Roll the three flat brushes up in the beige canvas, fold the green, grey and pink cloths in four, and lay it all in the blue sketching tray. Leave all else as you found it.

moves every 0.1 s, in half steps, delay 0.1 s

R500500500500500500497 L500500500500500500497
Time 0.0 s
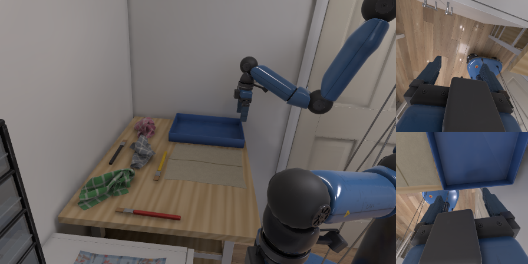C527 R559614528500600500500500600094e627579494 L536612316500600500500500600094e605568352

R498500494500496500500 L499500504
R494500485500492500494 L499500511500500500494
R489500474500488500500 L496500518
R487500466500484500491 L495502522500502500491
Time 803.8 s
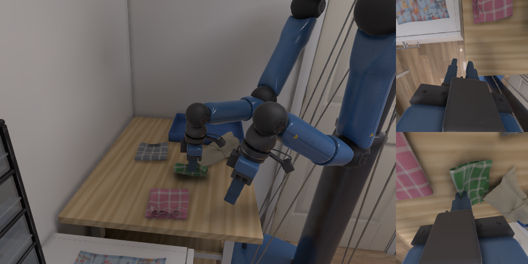C527 R504634447498598518496482598004e568576486 L529610382474597501534508594025e613585408

R478482495494504502500
R476482496494504502500
R476480496494502502500
R479480497494502502500
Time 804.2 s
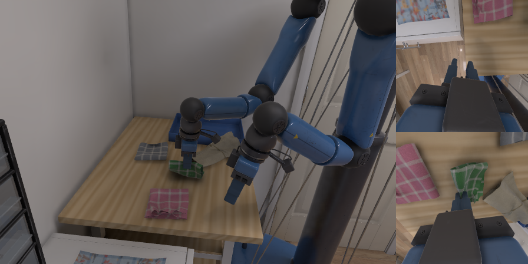C527 R499630445497599514499486599004e565574485 L529610382474597501534508594025e613585408

R482482496496502501500
R487486497496502501500
R491490498
R496496499
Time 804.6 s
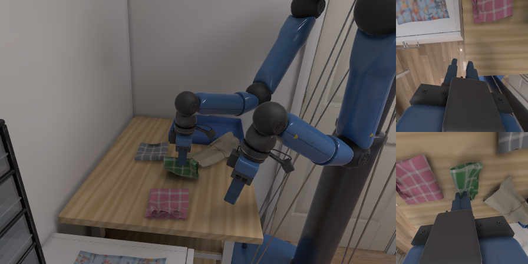C527 R495626445497599511500489599004e562573484 L529610382474597501534508594025e613585408

hold
hold
hold
hold
R501488502498502501500
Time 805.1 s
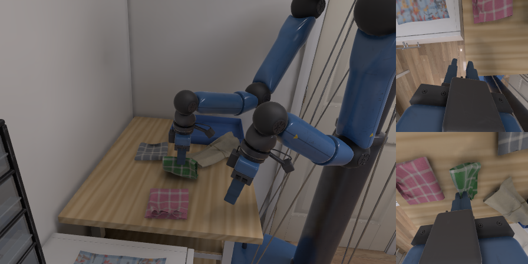C527 R494626444496599510500490599004e562573484 L529610382474597501534508594025e613585408

R499476504495502503500
R499468504493502504500
R500464506491502504500
R498460509489504507500
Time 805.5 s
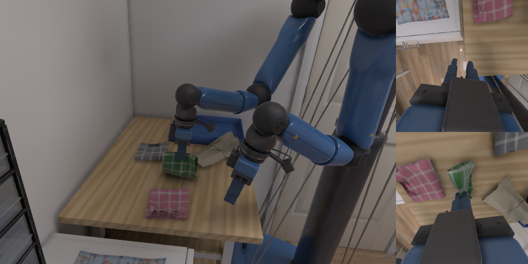C527 R494620445494600506502494600004e563574485 L529610382474597501534508594025e613585408

R499462511490504509500
R501466512487504507500
R499472513487504507500
R500480516493510506500
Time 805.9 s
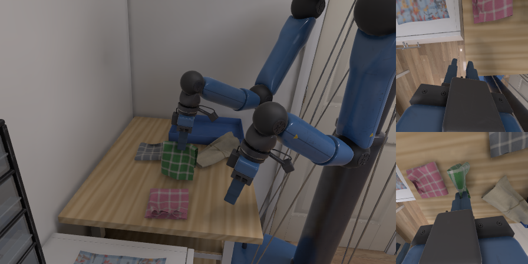C527 R494612448489599497505504600004e566576489 L529610382474597501534508594025e613585408

R502486522497514503500
R501490529496516501500
R502488531496518501500
R503488536498520501500
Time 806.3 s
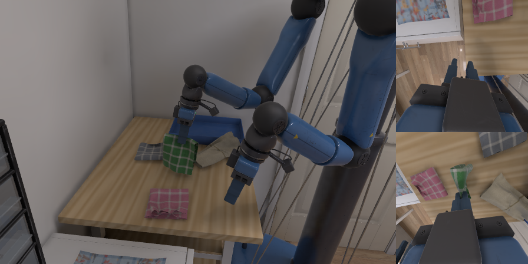C527 R494609453486599495515508599004e568578492 L529610382474597501534508594025e613585408

R504490540499520502500
R505492542499522502500
R506492546496522501500
R506492548496522501500
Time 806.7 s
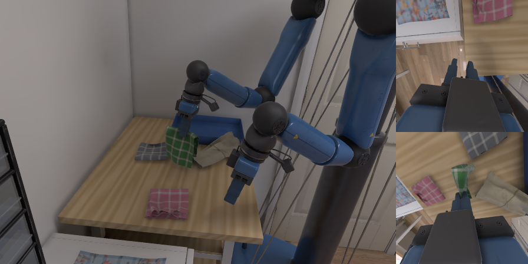C527 R495607462484599495531510595004e571580496 L529610382474597501534508594025e613585408

R505494550499522502500
R505496550499522502500
R507496550497522503500
R507496550497522503500
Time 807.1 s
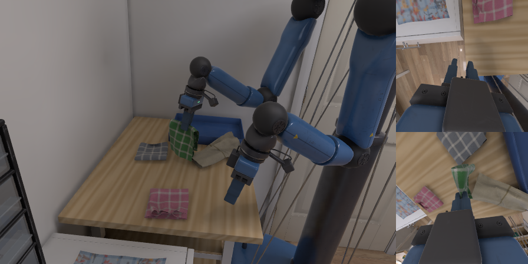C527 R496606473481598496546513588004e574582501 L529610382474597501534508594025e613585408

R506498548496522501500
R507500550498524501500
R509498549498524501500
R511498551498522501500
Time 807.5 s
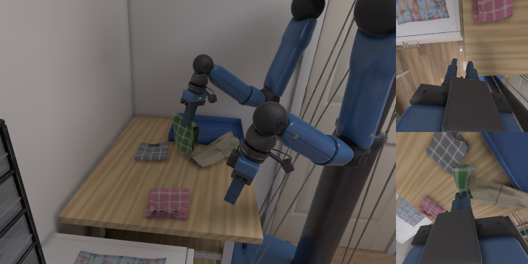C527 R497606484479598497561515578004e578583505 L529610382474597501534508594025e613585408

R510500553498524501500
R510500555498524501500
R513500557498524499500
R515500558498524499500
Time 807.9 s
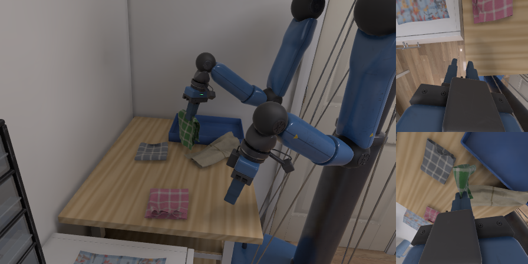C527 R500606496479598498573517566004e582584508 L529610382474597501534508594025e613585408

R515500558500524500500
R515500558500524500500
R515498556498524501500
R517500556498524501500
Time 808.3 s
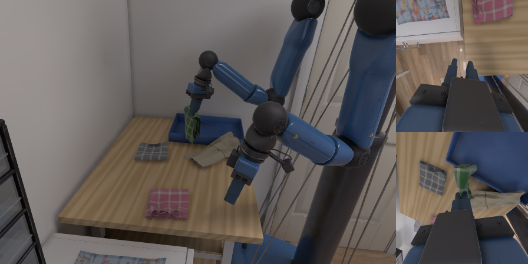C527 R503606509479598501584518551004e586585510 L529610382474597501534508594025e613585408

R517500556498524501500
R514500552498522501500
R515498550498520499500
R515498548499520498500
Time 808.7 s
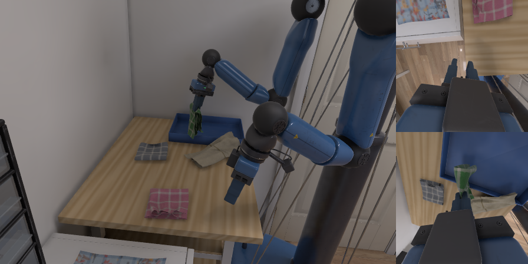C527 R506606521479598502592519535004e589585512 L529610382474597501534508594025e613585408

R514500546500518500500
R516502545498516501500
R517502543496516499500
R517504543495518497500
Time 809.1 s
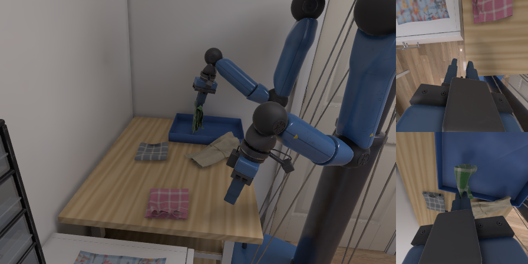C527 R509606531480598503596519522004e590585513 L529610382474597501534508594025e613585408

R518506545497518497500
R518508547497516497500
R518510545498516499500
R517510543498516499500
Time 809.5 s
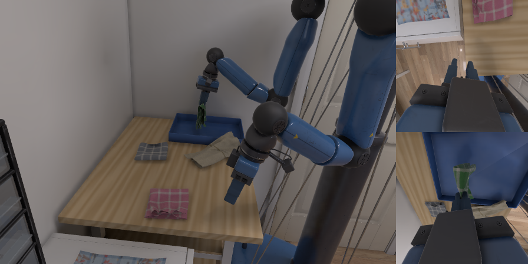C527 R513608541482598502598517509004e591585514 L529610382474597501534508594025e613585408

R519510541498514499500
R518508539498514499500
R515508535498512499500
R511508528498510499500
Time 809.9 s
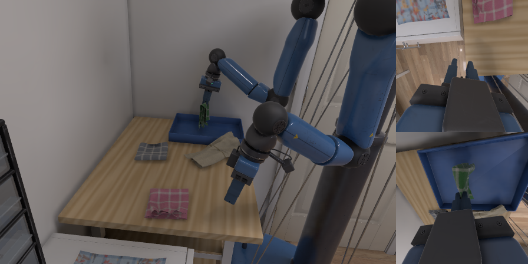C527 R517610550484599502599517498004e591585515 L529610382474597501534508594025e613585408

R510508522498508499500
R508506516498506499500
R505502511500504500500
hold
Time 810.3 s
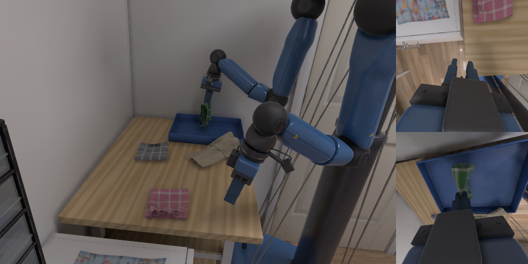C527 R519611555485599501599516492004e591585516 L529610382474597501534508594025e613585408

hold
hold
hold
hold
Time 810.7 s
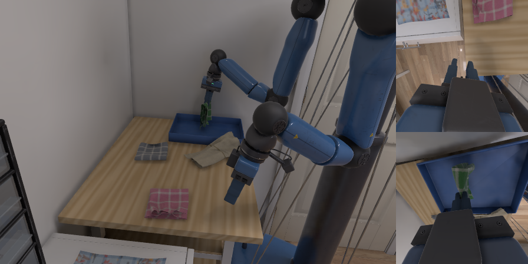C527 R519611555484599502598516492004e591585516 L529610382474597501534508594025e613585408

hold
hold
hold
hold
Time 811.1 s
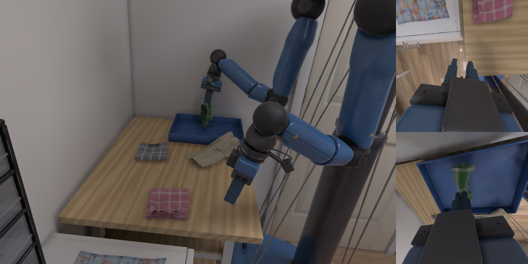C527 R519611555484599502598516492004e591585516 L529610382474597501534508594025e613585408

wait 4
R508500500499500498500
R514502498
R518504497499500498500
R518504497499500496500
R516504500
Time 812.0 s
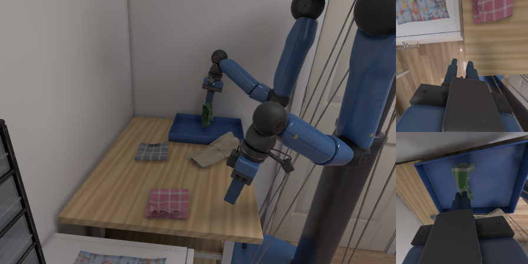C527 R522612555485599501599515492004e593586516 L529610382474597501534508594025e613585408

R512506499499502496500
R506510498500502494500
R500512500500500494500
R494512502498500494500
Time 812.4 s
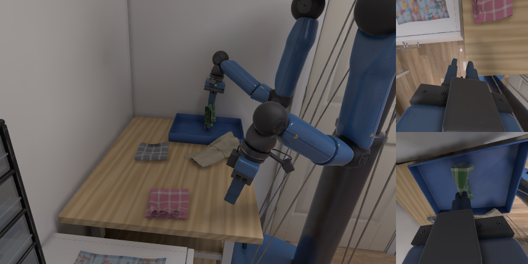C527 R524613554489599501599511492004e594586515 L529610382474597501534508594025e613585408

R492512502498500494500
R490510501500500494500
R488506501501500496500
R484504500499500496500
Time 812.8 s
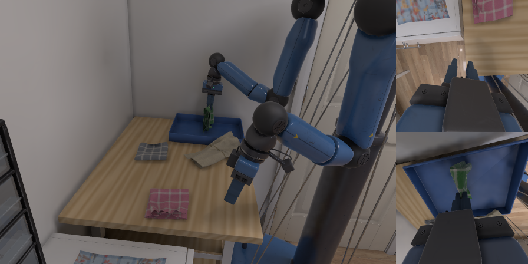C527 R523616555494600501599506492004e591585516 L529610382474597501534508594025e613585408

R480502501
R478504502499500498500
R478504502499500498500
R480506501499500496500
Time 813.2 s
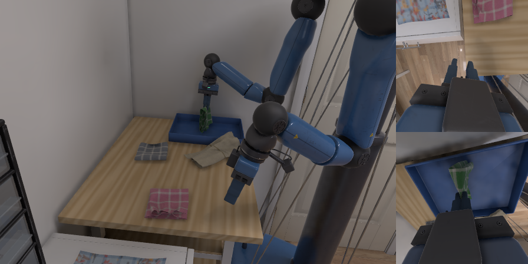C527 R518617555496600500600504492004e587585518 L529610382474597501534508594025e613585408

R480506503501500496500
R480508503501500496500
R478508502498500494500
R480510501498500494500
